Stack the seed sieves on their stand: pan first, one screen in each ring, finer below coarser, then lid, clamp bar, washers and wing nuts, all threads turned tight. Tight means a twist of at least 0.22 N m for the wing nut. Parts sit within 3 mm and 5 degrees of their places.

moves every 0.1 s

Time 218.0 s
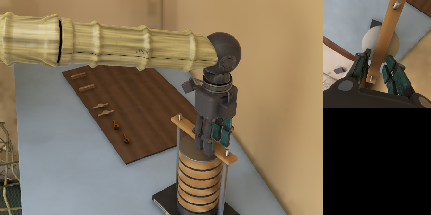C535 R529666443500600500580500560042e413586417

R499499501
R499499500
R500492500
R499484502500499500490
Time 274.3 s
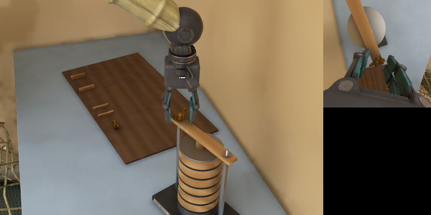C535 R511663467500600500400500490048e408543460

R500500500500447500500e497515462
R500500501500447500500
R500500501501447500500
R499499501501447500500e498520466
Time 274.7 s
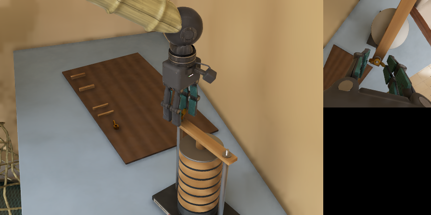C535 R511663467500600500438500422048e407550445

R499499501501448500500
R500500500500447500500e499521471
R500500500500447499500
R500500501501447499500
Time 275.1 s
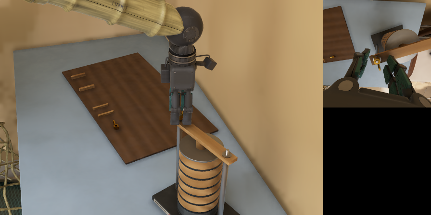C535 R511663467500600500513500401048e406559432

R499499501501447500500e500521477
R500500501500447500500
R500500500500447500500e501520482
R500499501500447500500
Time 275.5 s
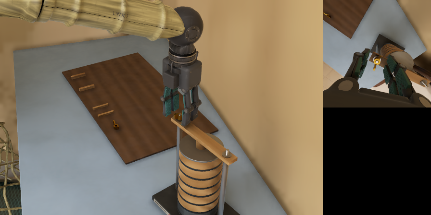C535 R511663467500600500574500433048e406568423

R499499501501447499500
R499499501501447499500e501519485
R500500501500447500500
R500500500500447500500
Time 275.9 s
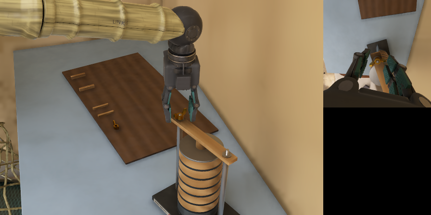C535 R511662467500600500599500517048e406575417

R500500501500447500500e501517489
R499499501501447499500
R499500500501447500500
R500500501500447500500e502513493
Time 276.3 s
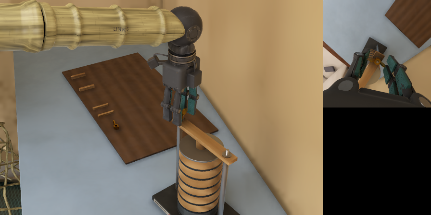C535 R511662467500600500556500583048e406582413

R500500501500451499500
R500500501500469499500
R500499500500489500500
hold
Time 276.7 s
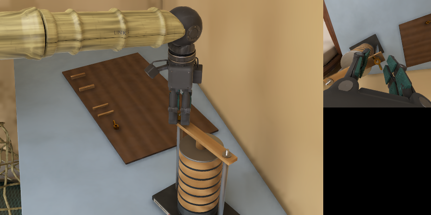C535 R511663467500600500512500599048e406585411

R500500501500500500472
R499500501
hold
hold
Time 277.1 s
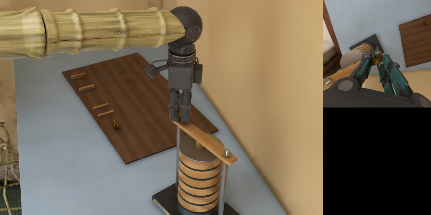C535 R511663467500600500512500599021e406585411

hold
hold
R500499500500523500500e500497502
R500499501500545500500
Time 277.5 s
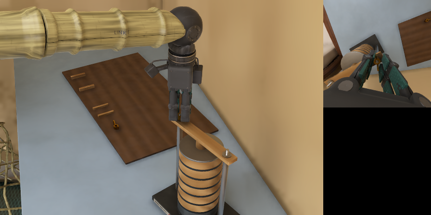C535 R511663467500600500525500597020e406584411

R500499501500552500500
R499499501500552501500e499487508
R499499501499552501500
R500499500499552500500e499486509
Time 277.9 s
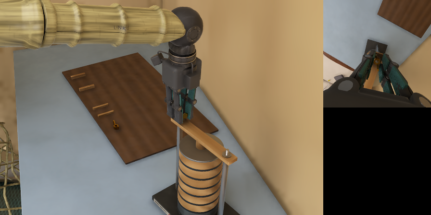C535 R511663467500600500586500551021e406578415

R500499500499553500500
R499499500500553500500e499485510
R499499501500553501500
R499500501500554501500e500483514
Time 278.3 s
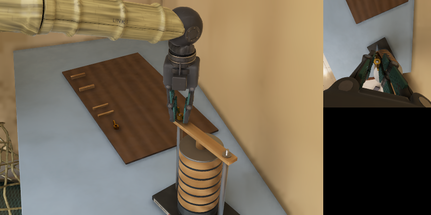C535 R511663467500600500597500474020e406571420

R500499501499555500500
R500499501499555500500e500481517
R500499501499555500500
R499500500500555501500e500481520
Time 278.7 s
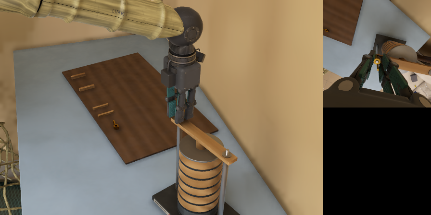C535 R511663467500600500546500411021e406563428

R499500500500555501500
R500500501499555500500e501480525
R500499501499555500500
R500499500499555501500
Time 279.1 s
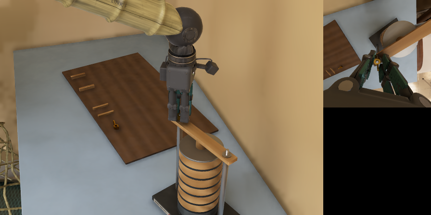C535 R511663467500600500465500406021e406554438

R500499500499555501500e502481532
R500499501499555500500
R499500500500555500500e502483534
R499500500500555500500
